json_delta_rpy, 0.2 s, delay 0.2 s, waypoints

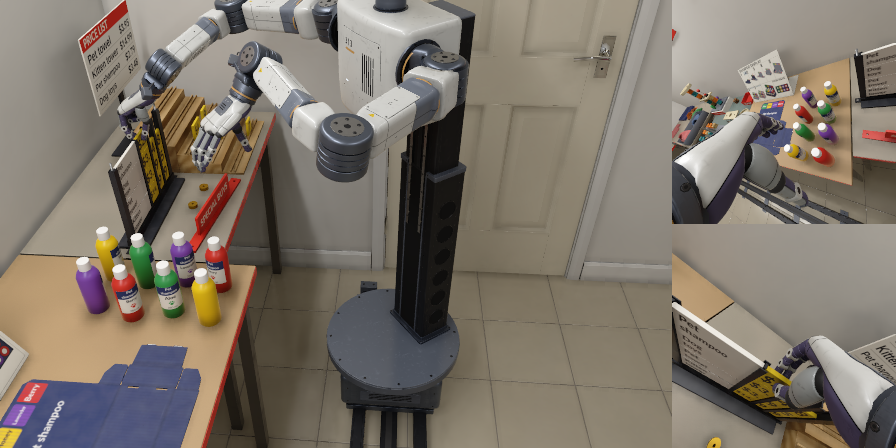R 594 -412 1024, 1 0 -100, 82 -57 1, 9, tips 15 33 124, 24 57 125, 6 57 125, -10 40 62, -20 38 55. L 502 13 1148, 0 0 -100, -100 0 0, 96, tips 15 12 123, 21 -106 124, 4 -106 125, -13 -107 122, -28 -104 102. Base. Camera 884 1160 1855, -40 -69 -61, -86 52 -2

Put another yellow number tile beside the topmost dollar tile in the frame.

{"right": {"position": {"x": 0.5, "y": 0.1, "z": 0.6}, "grip": 0.36, "thumb": {"thumb_x": 0.0, "thumb_y": -11.2, "thumb_z": 0.1}, "index": {"index_x": 0.0, "index_y": 15.1, "index_z": 0.1}, "middle": {"middle_x": 0.0, "middle_y": 15.7, "middle_z": 0.1}, "ring": {"ring_x": 0.0, "ring_y": 0.0, "ring_z": 3.7}, "little": {"little_x": -0.3, "little_y": 1.2, "little_z": 4.2}}, "left": {"position": {"x": -0.2, "y": -0.6, "z": -0.5}}, "base": {"forward": 0.1, "left": 0.0, "turn_left": 0.0}}
